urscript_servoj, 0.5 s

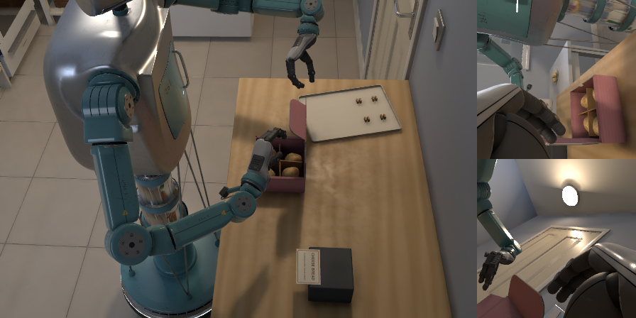R joints 9 50 -33 108 -18 33 50, 410 -118 238, 50 74 -45, 4 50 87, 36, tips 15 21 124, 21 73 125, 4 72 125. L joints 49 39 -41 72 110 -87 -130, 484 191 192, 34 -52 -78, 72 68 -14, 35, tips 15 -22 124, 21 -72 125, 5 -72 125. Torso joints 440. Base. Camera 430 -1081 1309, -9 65 -76, 100 7 -5
servoj([0.1618, 0.8692, -0.5763, 1.8796, -0.3107, 0.5829, 0.8788]) # right
rq_move(159) # right
set_thumb([0.015, 0.021, 0.124]) # right
set_index([0.021, 0.073, 0.125]) # right
set_middle([0.004, 0.072, 0.125]) # right
servoj([0.8469, 0.6787, -0.7161, 1.2545, 1.9262, -1.5271, -2.2625]) # left
rq_move(162) # left
set_thumb([0.015, -0.022, 0.124]) # left
set_index([0.021, -0.072, 0.125]) # left
set_middle([0.005, -0.072, 0.125]) # left
set_torso([0.440])
set_base([0.000, 0.000, 0.0000])

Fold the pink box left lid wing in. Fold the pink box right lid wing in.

servoj([0.4361, 0.9299, -0.7154, 1.6130, -0.5027, 0.9266, 0.8879]) # right
set_index([0.021, 0.072, 0.125]) # right
set_index([0.021, -0.071, 0.125]) # left
set_base([0.000, 0.000, 0.0005])
